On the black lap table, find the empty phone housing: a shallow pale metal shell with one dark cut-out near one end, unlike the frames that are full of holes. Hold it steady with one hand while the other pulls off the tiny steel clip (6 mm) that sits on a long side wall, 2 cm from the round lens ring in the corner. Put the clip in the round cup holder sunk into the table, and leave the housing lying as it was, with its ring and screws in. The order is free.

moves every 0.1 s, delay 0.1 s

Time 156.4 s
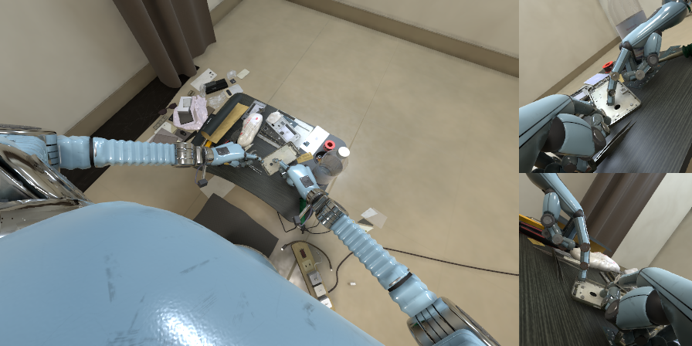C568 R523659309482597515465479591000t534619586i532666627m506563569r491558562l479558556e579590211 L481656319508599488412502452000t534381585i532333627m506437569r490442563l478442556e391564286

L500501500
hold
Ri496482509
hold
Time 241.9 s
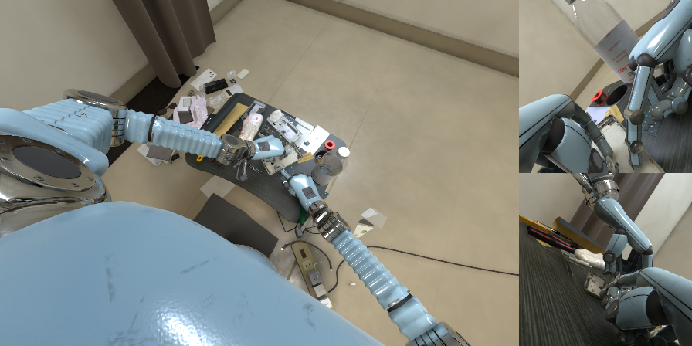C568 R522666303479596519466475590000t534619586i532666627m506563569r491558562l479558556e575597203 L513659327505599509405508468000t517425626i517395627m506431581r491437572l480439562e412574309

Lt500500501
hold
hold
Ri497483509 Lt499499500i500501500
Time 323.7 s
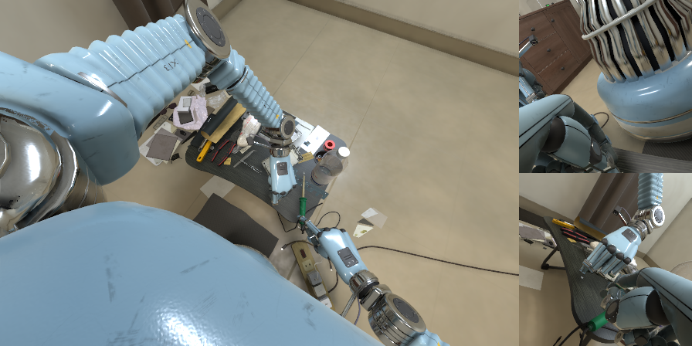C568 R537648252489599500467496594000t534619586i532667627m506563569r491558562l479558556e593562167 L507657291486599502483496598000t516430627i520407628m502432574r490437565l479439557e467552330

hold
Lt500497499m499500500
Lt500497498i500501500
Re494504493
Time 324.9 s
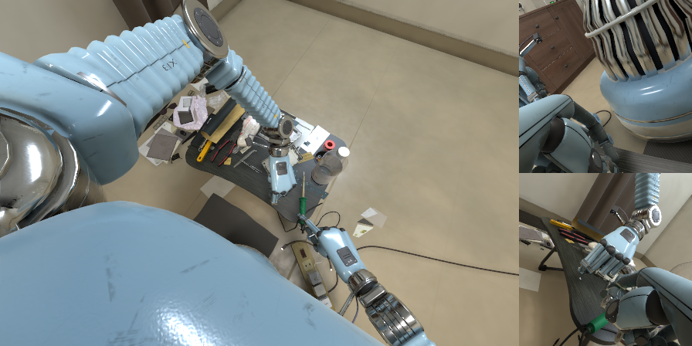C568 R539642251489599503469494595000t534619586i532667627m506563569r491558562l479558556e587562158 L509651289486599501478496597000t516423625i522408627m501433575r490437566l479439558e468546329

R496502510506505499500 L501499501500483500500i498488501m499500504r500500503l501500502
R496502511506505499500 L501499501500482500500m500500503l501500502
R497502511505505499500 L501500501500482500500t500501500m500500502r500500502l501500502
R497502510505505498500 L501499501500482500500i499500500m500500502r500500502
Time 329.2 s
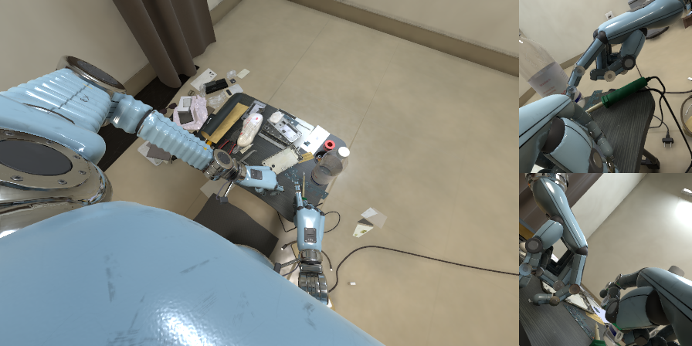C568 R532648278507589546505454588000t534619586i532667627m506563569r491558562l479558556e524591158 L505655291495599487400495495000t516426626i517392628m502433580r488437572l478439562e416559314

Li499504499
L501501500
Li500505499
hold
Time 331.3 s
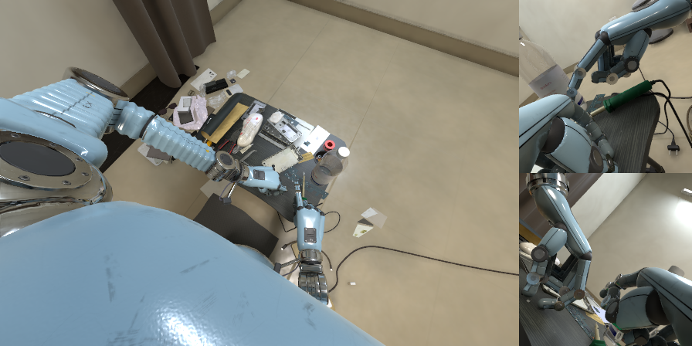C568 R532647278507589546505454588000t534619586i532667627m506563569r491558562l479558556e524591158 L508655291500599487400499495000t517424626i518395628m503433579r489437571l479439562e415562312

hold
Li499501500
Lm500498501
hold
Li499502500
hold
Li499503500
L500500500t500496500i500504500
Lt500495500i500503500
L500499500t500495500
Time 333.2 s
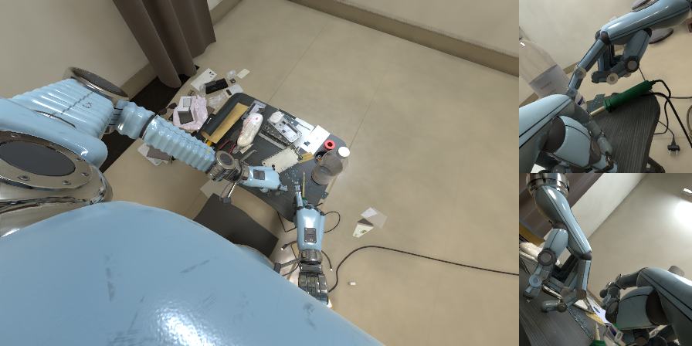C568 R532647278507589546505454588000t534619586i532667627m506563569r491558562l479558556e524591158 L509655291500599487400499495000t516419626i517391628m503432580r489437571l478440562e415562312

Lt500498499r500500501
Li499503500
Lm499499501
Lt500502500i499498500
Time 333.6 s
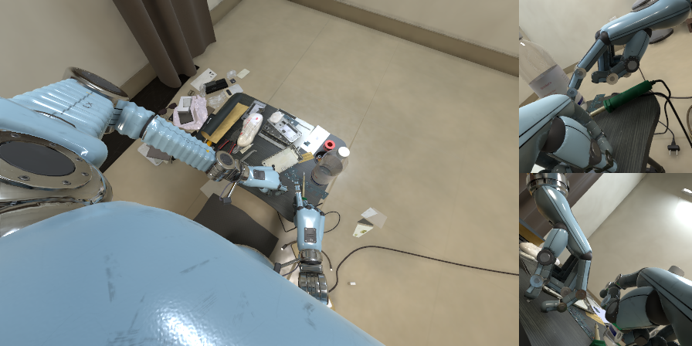C568 R532648278507589546505454588000t534619586i532667627m506563569r491558562l479558556e524591158 L509655291500599487400499495000t517418625i517391628m503431580r489437572l479440563e415562312

Li500501499m499499500r500500498l502500499
Lm500499497r500500496l502500497
Lm500500496l502500496
Lm500500496r499500496l501500496
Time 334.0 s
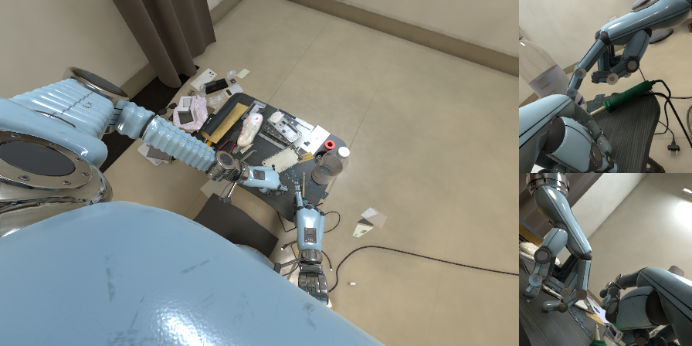C568 R532648278507589546505454588000t534619586i532667627m506563569r491558562l479558556e524591158 L509655291500599487400499495000t517420625i517390628m503431579r489437570l479440561e415562312

Lm500500497r499500496l501499497
Lt500499500
Lr499499498
Lm500500499r499499498
Lm500501499
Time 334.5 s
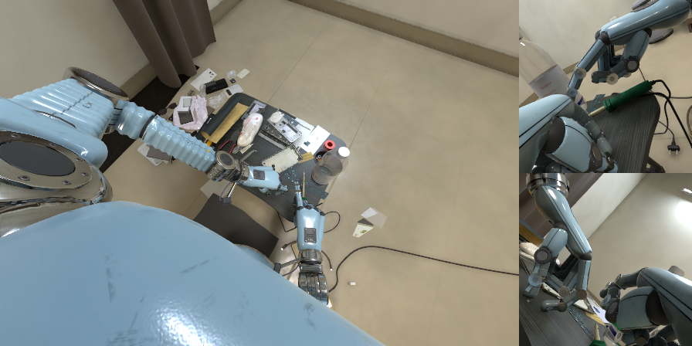C568 R532648278507589546505454588000t534619586i532667627m506563569r491558562l479558556e524591158 L509655291500599487400499495000t517420626i517391627m503431575r489437565l478438557e415562312

Ll502500499
hold
hold
Ll501501500
Li500501500
hold
Lr500499499l502500500
Lt499499500
hold
hold
Lt500498499i500501500
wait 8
Lm500500499
Ll501500500
hold
hold
hold
Lt500500499
hold
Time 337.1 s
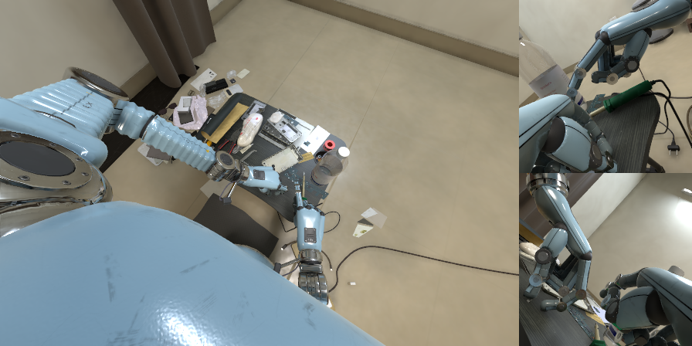C568 R532648278507589546505454588000t534619586i532667627m506563569r491558562l479558556e524591158 L509655291500599487400499495000t517420626i517392627m503431574r489437564l478438556e415562312

L500500499
hold
L500500500t500500501
hold
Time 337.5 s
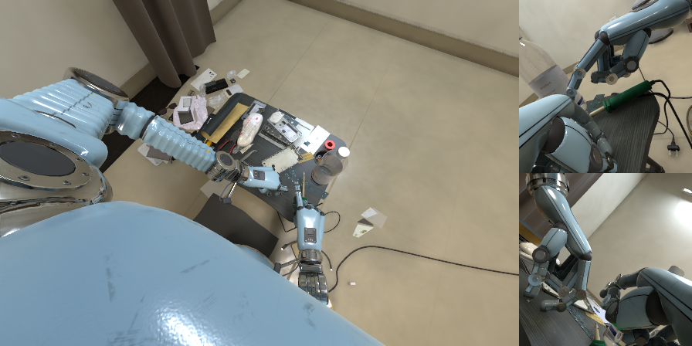C568 R532648278507589546505454588000t534619586i532667627m506563569r491558562l479558556e524591158 L509655290500599487400499495000t517420625i517393627m503431574r489437564l478438556e415562312

L500500500
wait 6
L500500500r501500500
Lt499498500
hold
Lr499500500
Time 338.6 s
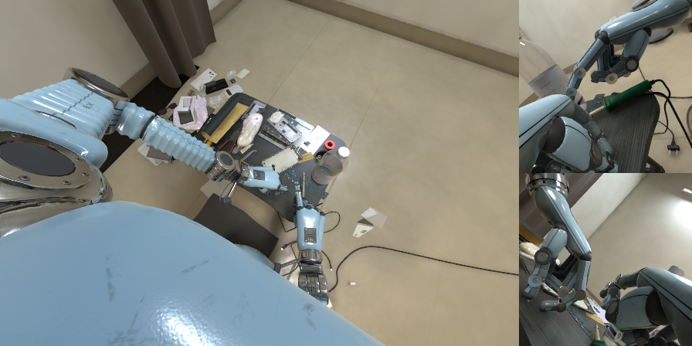C568 R532648278507589546505454588000t534619586i532667627m506563569r491558562l479558556e524591158 L509655291500599487400499495000t517420626i517393627m503431574r490437564l478438556e416562312

Lt500498499i500502500
hold
hold
hold
hold
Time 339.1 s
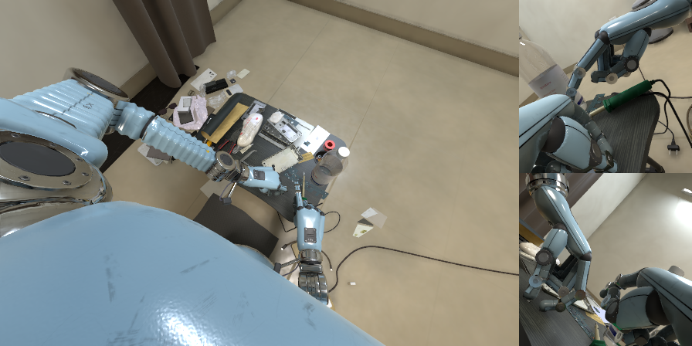C568 R532648278507589546505454588000t534619586i532667627m506563569r491558562l479558556e524591158 L509655291500599487400499495000t517419626i517393627m503431574r490437565l478439556e416562312

hold
hold
hold
hold
hold
hold
Lr500499499
Lt500500499
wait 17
Lt499499500
hold
hold
hold
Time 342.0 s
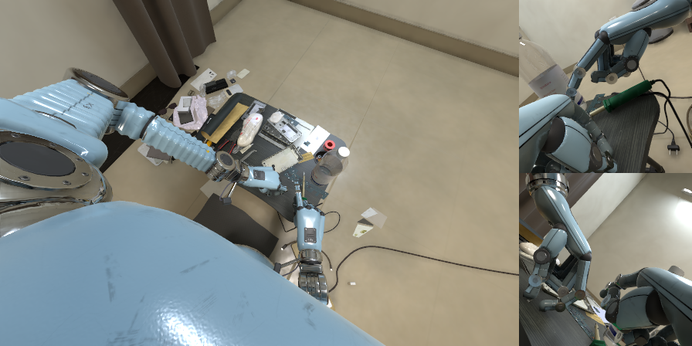C568 R532648278507589546505454588000t534619586i532667627m506563569r491558562l479558556e524591158 L509655291500599487400499495000t517419625i517394627m503431573r490437564l478439556e416562312

Lt500499500
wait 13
Lt500500499m500499500
hold
hold
hold
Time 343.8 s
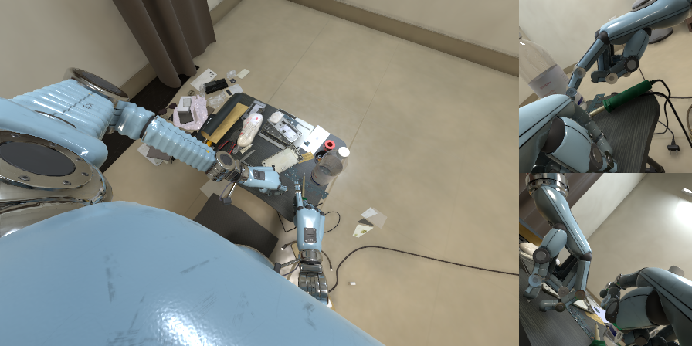C568 R532648278507589546505454588000t534619586i532667627m506563569r491558562l479558556e524591158 L509655291500599487400499495000t518419625i517394627m503430573r490437564l478439556e416562312

hold
Lm500500501
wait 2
Lt500499501
hold
Lt499499500
hold
Lm500501500
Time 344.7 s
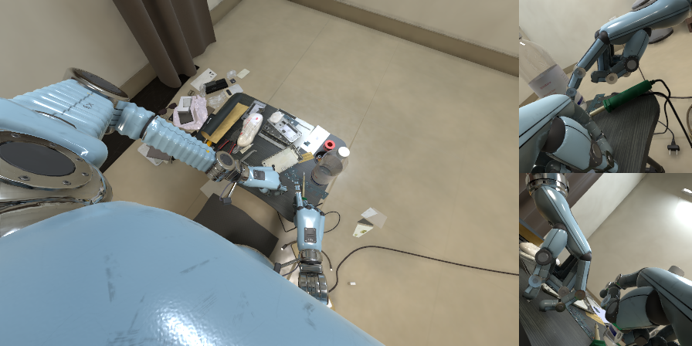C568 R532648278507589546505454588000t534619586i532667627m506563569r491558562l479558556e524591158 L509655291500599487400499495000t517419626i517394627m503430574r490437564l478439556e416562312

hold
hold
hold
hold
hold
Lm499500500
hold
hold
hold
hold
hold
hold
hold
Lm500499500
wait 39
Lt500500499
hold
hold
hold
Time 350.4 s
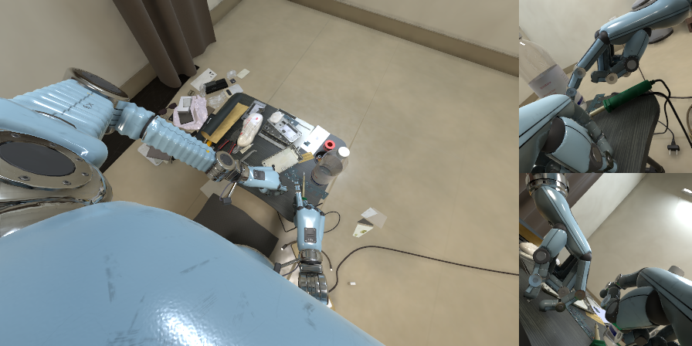C568 R532648278507589546505454588000t534619586i532667627m506563569r491558562l479558556e524591158 L509655291500599487400499495000t517419625i517394627m502430573r490437564l478439556e416562312

Lt500500501
hold
Lm500500501
hold
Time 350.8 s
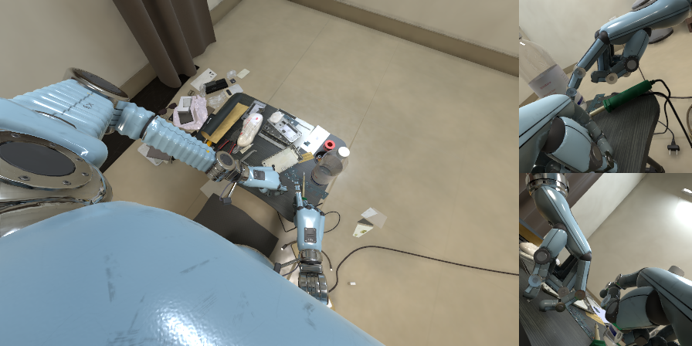C568 R532648278507589546505454588000t534619586i532667627m506563569r491558562l479558556e524591158 L509655291500599487400499495000t517420625i517394627m503430573r490437564l478439556e416562312

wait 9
Lt499499500m500501500
hold
hold
hold
hold
hold
hold
Lt500499499
hold
hold
Lm500499500
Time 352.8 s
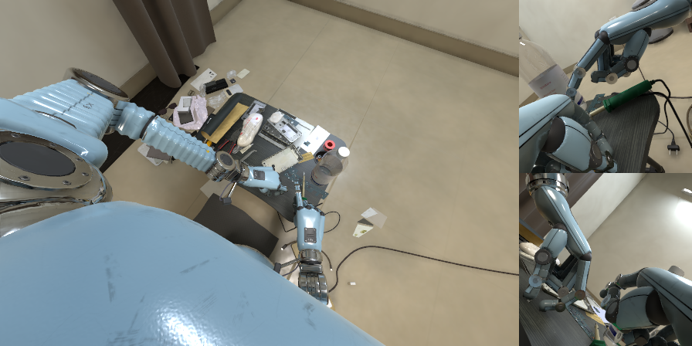C568 R532648278507589546505454588000t534619586i532667627m506563569r491558562l479558556e524591158 L509655291500599487400499495000t517419625i517394627m503431573r490437564l478439556e416562312

hold
hold
Lm500500501
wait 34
Lt500499500m499500500
L500499500m499500502r500500502l501500501
L500498500t499506501m499500505r500500503l501501504
Lt499506500i499501500m500500506l501501505
Lt500504500m500500505r500500503l501501504
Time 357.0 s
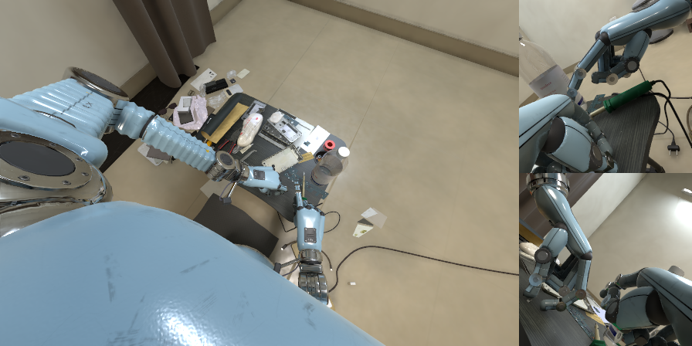C568 R532647278507589546505454588000t534619586i532667627m506563569r491558562l479558556e524591158 L509655291500599487400499495000t517422626i517393627m502431576r490437567l478439559e415562312

Lt500504500m500499503r500500503l501500503
Lm500498503
Lt499498501i500504500m501498504r500500502
Lt499495500r500500502
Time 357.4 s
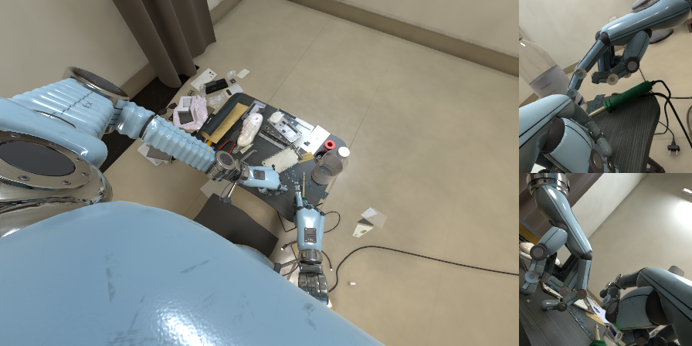C568 R532648278507589546505454588000t534619586i532667627m506563569r491558562l479558556e524591158 L509655291500599487400499495000t517426626i516392628m502432579r490437570l478440562e415562312

Lt500495500l502500500
Lt500498500m500498502
Lt500502500
hold
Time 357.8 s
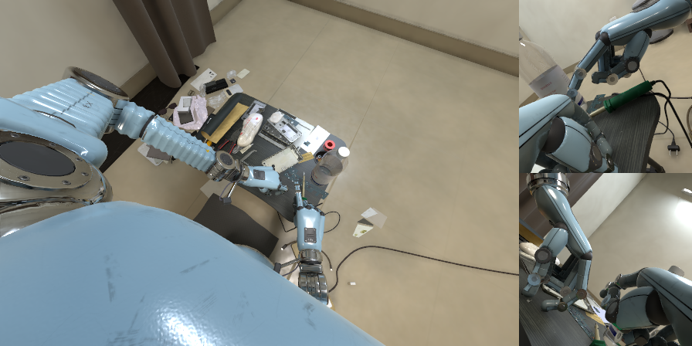C568 R532648278507589546505454588000t534619586i532667627m506563569r491558562l479558556e524591158 L509655291500599487400499495000t516423627i516391628m503432580r490437572l479440563e415562312

Li500500499
Lt500499500i500500499
Lt500496500i500499500
hold
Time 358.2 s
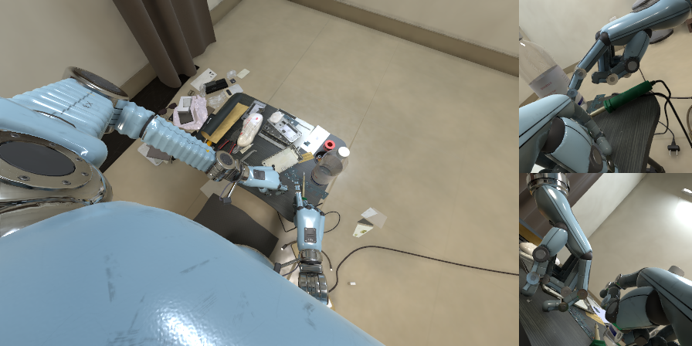C568 R532648278507589546505454588000t534619586i532667627m506563569r491558562l479558556e524591158 L509655291500599487400499495000t516424627i517390627m503432581r490437572l479440563e415562312

Lt500501500i500499501
Lt500498499
Lt500496499i500501500m500499500r500500499
Lt500495499i500503499m500500497r500500497l501500497
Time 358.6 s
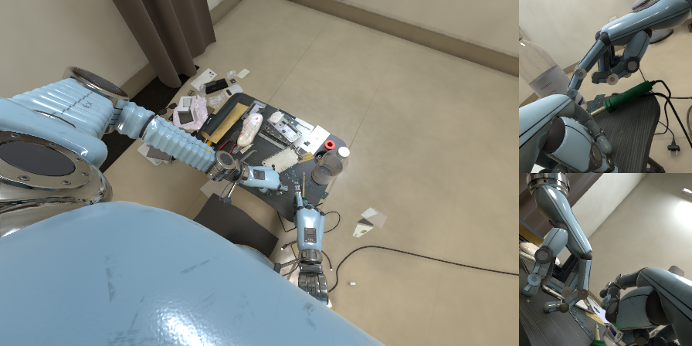C568 R532648278507589546505454588000t534619586i532667627m506563569r491558562l479558556e524591158 L509655291500599487400499495000t517422626i517387628m503431581r490437572l479440563e415562312

Lt500503500i500504499m500499501r500499500l501500500
Lt500495499r500500501
Li500504500m500500502
Lt499501500i499504500
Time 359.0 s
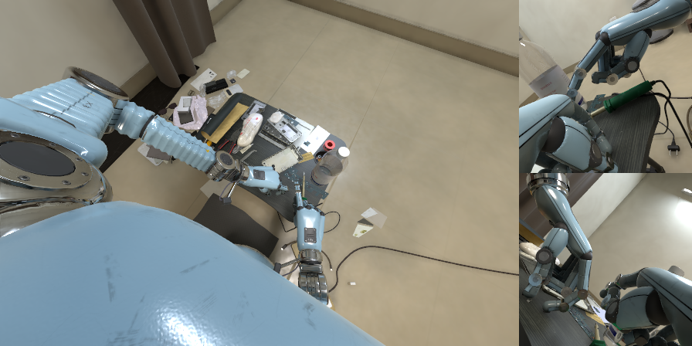C568 R532648278507589546505454588000t534619586i532667627m506563569r491558562l479558556e524591158 L509655291500599487400499495000t517420626i517389627m503431581r490437572l479440563e415562312

Lt499497499
Lt500498499i500499500m500499501
Lt500498499i500502500m500499499r500500498l501500499
Lt500497499i500504500m500499501r500499500l501500500
Lt500498499m500499501
Lr500500501
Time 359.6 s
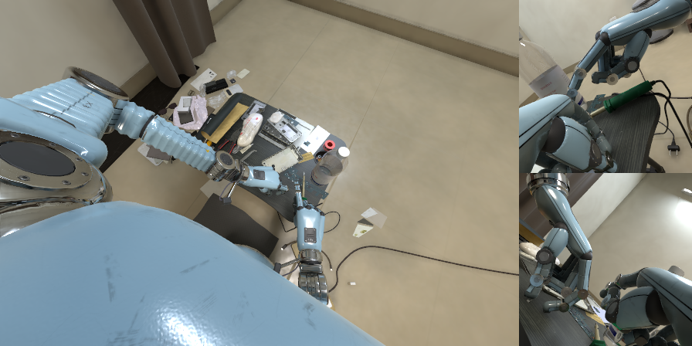C568 R532648278507589546505454588000t534619586i532667627m506563569r491558562l479558556e524591158 L509655291500599487400499495000t517419626i516389627m503431581r491437571l479440562e415562312

Li500504500
Lt500501500
Lt500508501
Li499500500
Lt499504501
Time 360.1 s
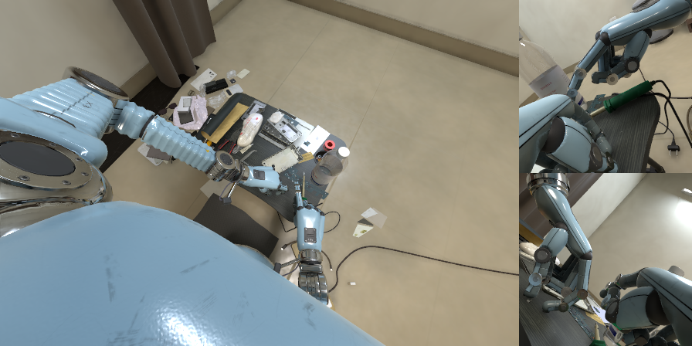C568 R532648278507589546505454588000t534619586i532667627m506563569r491558562l479558556e524591158 L509655291500599487400499495000t517422626i517389627m503431581r491437572l480440563e415562312

Lt499497500
Li500500499
Li501500500
Lt500501500i500500501
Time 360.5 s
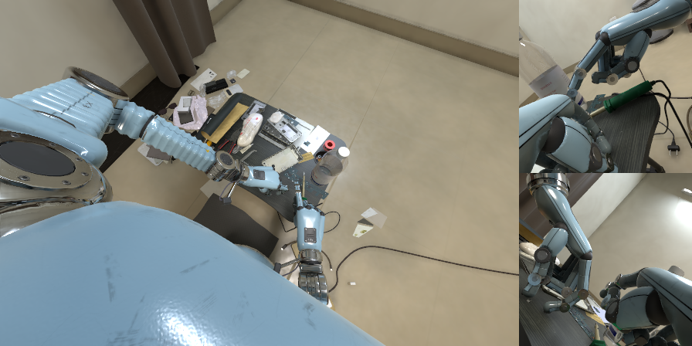C568 R532648278507589546505454588000t534619586i532667627m506563569r491558562l479558556e524591158 L509655291500599487400499495000t516422626i516387627m503430581r491437572l480440563e415562312

Lt500503500i500500501
Lt500499500i499500500
Lt500496500m501499501
Lt500496500i500500499
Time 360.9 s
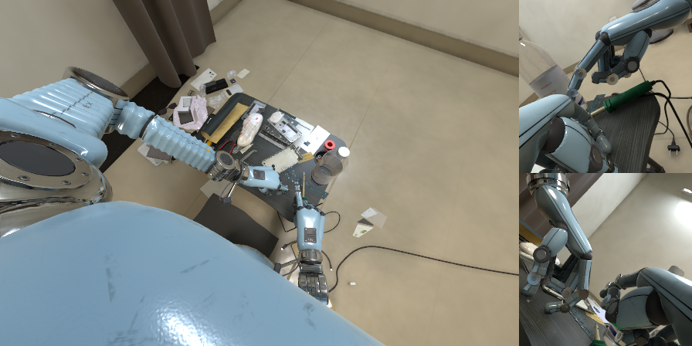C568 R532648278507589546505454588000t534619586i532667627m506563569r491558562l479558556e524591158 L509655291500599487400499495000t516423626i516385628m503430581r491437572l480440563e415562312

Lt500502500
Lt500495498
Lt500497499i500503500m500500499r500500498l501499499
Lt500496499m501500497r500500496l501500497
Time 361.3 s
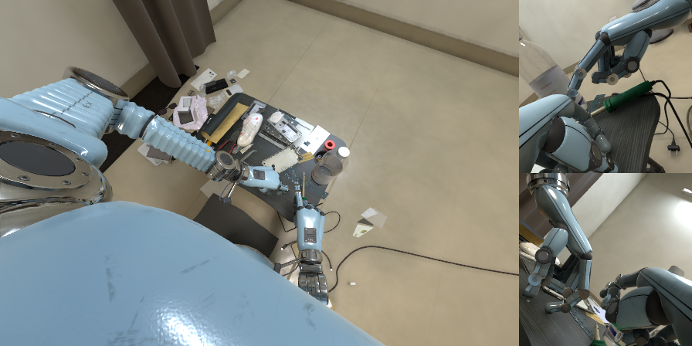C568 R532648278507589546505454588000t534619586i532667627m506563569r491558562l479558556e524591158 L509655291500599487400499495000t517420626i516385627m504429582r491437572l480440563e415562312

Lm501500496l501500496
Lm500500496r499500496
Lm500500497r499500497l501500497
Lm500500497r499500497l500499498
Lr500499497l501499498
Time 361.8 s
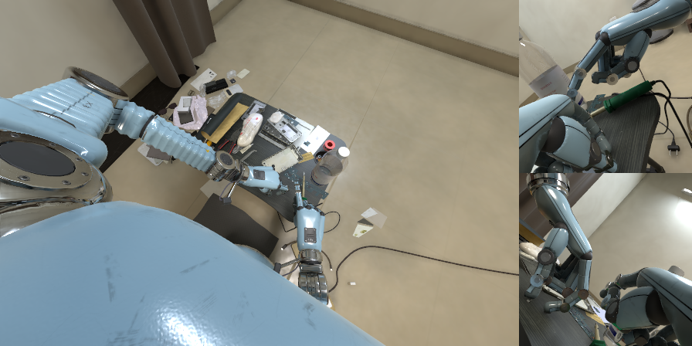C568 R532648278507589546505454588000t534619586i532667627m506563569r491558562l479558556e524591158 L509655291500599487400499495000t517418626i516387627m505428579r490438566l479439557e415562312

Ll501500499
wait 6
L500501500
hold
hold
L500500499
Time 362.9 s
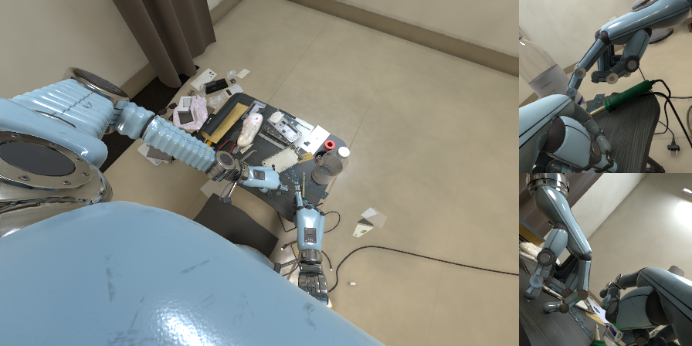C568 R532648278507589546505454588000t534619586i532667627m506563569r491558562l479558556e524591158 L509655291500599487400499495000t517418626i516387627m505428578r491437564l479439556e416562312

hold
hold
hold
hold
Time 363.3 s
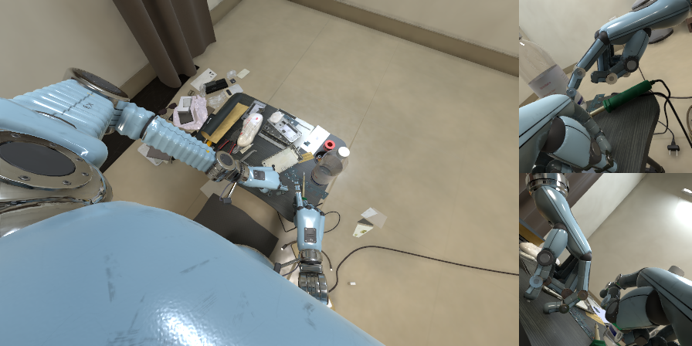C568 R532648278507589546505454588000t534619586i532667627m506563569r491558562l479558556e524591158 L509655291500599487400499495000t517418626i516387627m505428578r491437564l479439556e416562312

hold
hold
hold
hold
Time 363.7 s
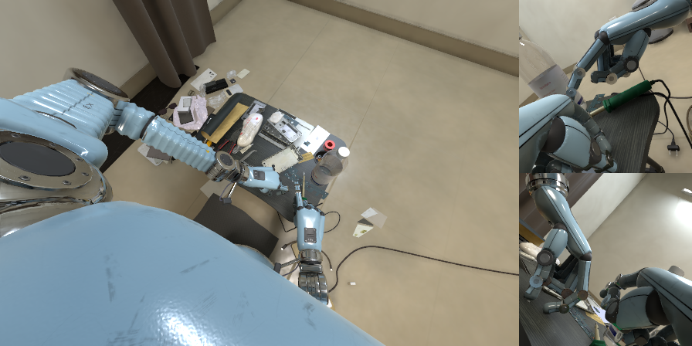C568 R532648278507589546505454588000t534619586i532667627m506563569r491558562l479558556e524591158 L509655291500599487400499495000t517418626i516387627m505428578r491437564l479439556e416562312

hold
hold
hold
hold
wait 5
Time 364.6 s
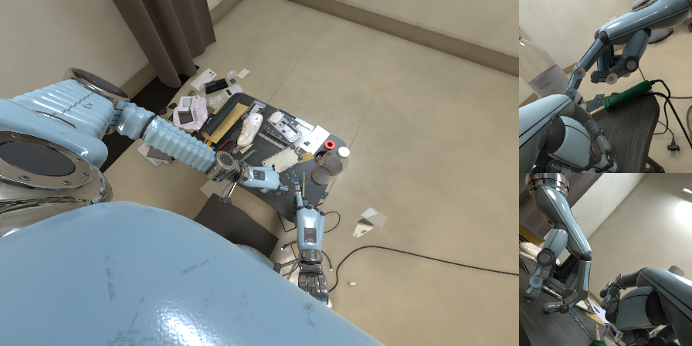C568 R532648278507589546505454588000t534619586i532667627m506563569r491558562l479558556e524591158 L509655291500599487400499495000t517418626i516387627m505428578r491437564l479439556e415562312

hold
hold
hold
hold
hold
hold
hold
hold
hold
hold
hold
Lm500501497
hold
hold
hold
Lm500501498
hold
hold
Li500501500
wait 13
Lm500500498
hold
hold
Lt500500499
hold
hold
hold
Lm500501499
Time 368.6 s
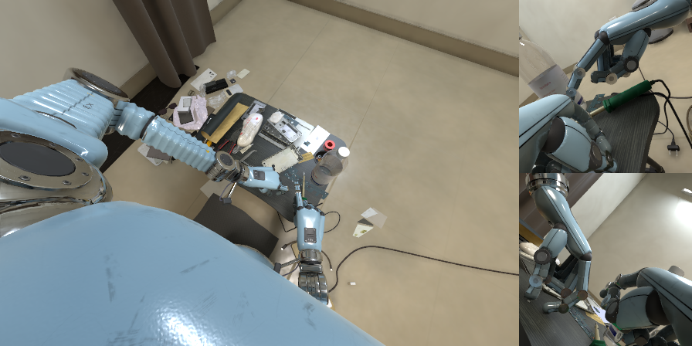C568 R532648278507589546505454588000t534619586i532667627m506563569r491558562l479558556e524591158 L509655291500599487400499495000t517418625i517388627m505428576r491437564l479439556e415562312

hold
Lt499499500
Lm500501499
hold
hold
hold
Li500501500
hold
hold
hold
hold
hold
hold
hold
hold
hold
hold
hold
hold
hold
Lt500499500
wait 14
Lm499501500
L500499500500500499500t499503501i500501500m499501501r499500502l501500502
L500498499501500497500t499508502i500502500m500500503r499499504l501501504
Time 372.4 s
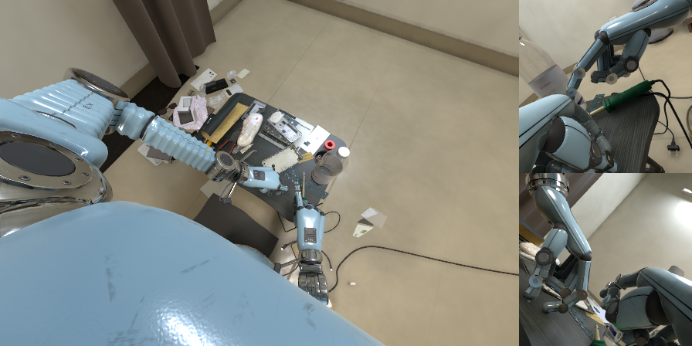C568 R532648278507589546505454588000t534619586i532667627m506563569r491558562l479558556e524591158 L509655291500599487400499495000t517419626i517388627m504429576r491437564l479439556e416562312

L499498499502499494500t499510502i499503500m500500505r499499504l501500505
L500498499502499493500i500503500r500500503l501501504
L499499499502499494500t500505501m500500503r500500503l501500502
L499499500t500501500
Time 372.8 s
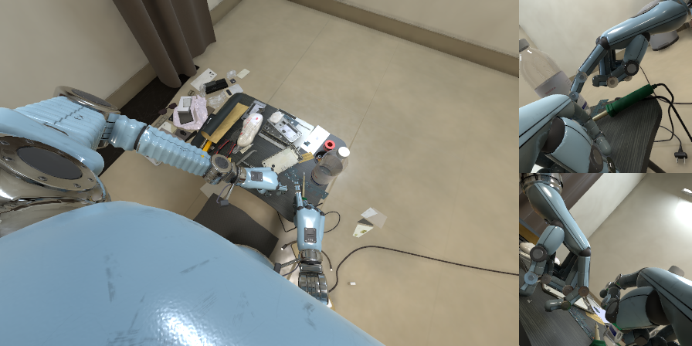C568 R532648278506589546505454588000t534619586i532667627m506563569r491558562l479558556e524591158 L509655290508599489400507494003t516429628i516389627m504430580r490437570l479440562e410566305

L499500500m500500502
L500500500500500499500t500501500
Lt500501500
L502500500m501499501
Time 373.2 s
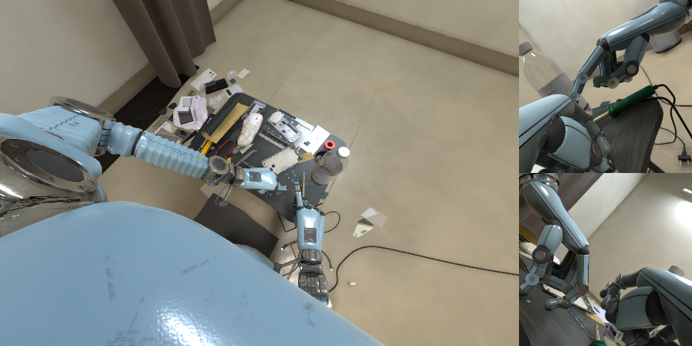C568 R532647278507589546505454588000t534619586i532667627m506563569r491558562l479558556e524591158 L509655290511599490401510494004t516431628i517389627m504431581r490437571l479440562e408568302

L504501500t500499500
L505501500
L505501500
hold
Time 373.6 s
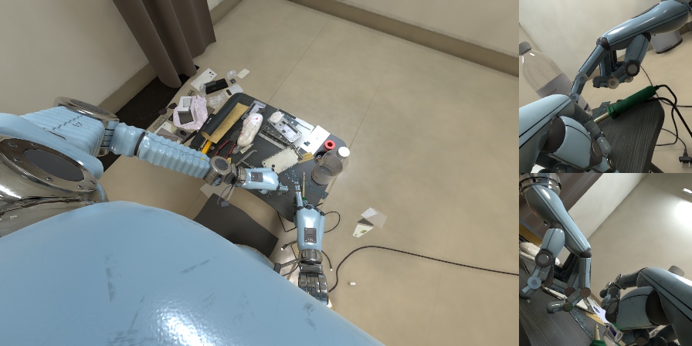C568 R532647278507589546505454588000t534619586i532667627m506563569r491558562l479558556e524591158 L510655290511599490401510493004t517430628i517390627m505430581r490437571l479440562e409569302

L501501500t499500500m501499501
hold
Lm501500501
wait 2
L500500500
L501499500
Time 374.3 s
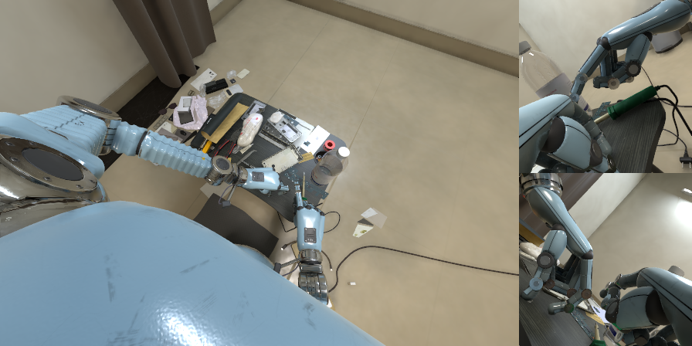C568 R532648278507589546505454588000t534619586i532667627m506563569r491558562l479558556e524591158 L511655291510599490401510493003t517431628i517391627m506431581r490437571l479440562e410569303

Lt498500500
Lt499500500
L502499500m501500500
L503499500501501500500
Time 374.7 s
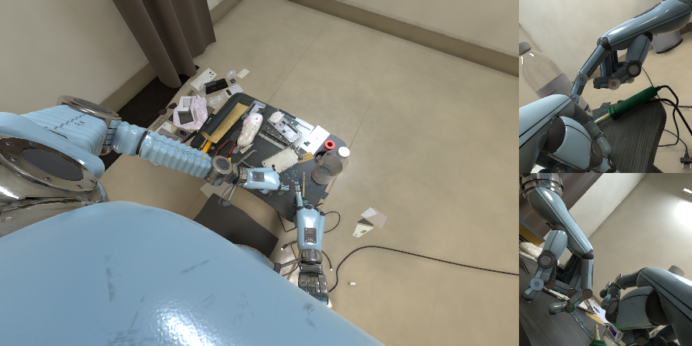C568 R532647278507589546505454588000t534619586i532667627m506563569r491558562l479558556e524591158 L511655290510599490401510493003t517430628i517391627m506431582r490437571l479440562e410569303

L503500499500507500500
L502500498500513500500
L502500498500516500500
L502499498500518500500
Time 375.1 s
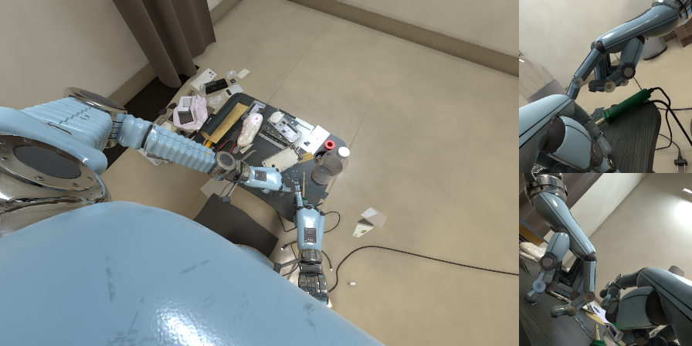C568 R532647278507589546505454588000t534619586i532667627m506563569r491558562l479558556e523591158 L512655290509599489401510507002t518430628i517391627m507431581r490437571l479440562e413568306

L501499499500518501500
L501499499499515501500
L501500499499509500500
hold
